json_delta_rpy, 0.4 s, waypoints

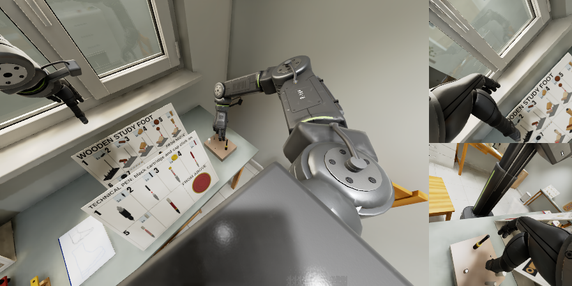R 446 -343 147, -3 -6 -100, -67 74 -2, 56, tips 13 7 105, 19 75 106, 5 76 106, -9 33 55, -18 33 50. L 564 75 442, 0 0 -100, -100 0 0, 81, tips 13 10 103, 18 -89 104, 3 -90 105, -11 -90 102, -24 -88 86. Base. Head -36 55. Camera 112 -44 710, 46 -34 -82, -59 -81 0

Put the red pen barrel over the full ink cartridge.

{"right": {"position": {"x": 51.2, "y": -22.2, "z": 5.3}, "rotation": {"roll": 2.2, "pitch": -1.2, "yaw": -16.9}, "grip": 0.36, "thumb": {"thumb_x": 0.0, "thumb_y": 12.0, "thumb_z": 0.0}, "index": {"index_x": 0.7, "index_y": -14.9, "index_z": -0.5}, "middle": {"middle_x": 0.0, "middle_y": -17.0, "middle_z": 0.1}, "ring": {"ring_x": 0.0, "ring_y": 0.1, "ring_z": -0.1}, "little": {"little_x": 0.3, "little_y": -0.1, "little_z": 0.1}}, "left": {"position": {"x": 0.0, "y": -0.2, "z": 0.0}, "rotation": {"roll": 0.0, "pitch": 0.1, "yaw": 0.0}}}
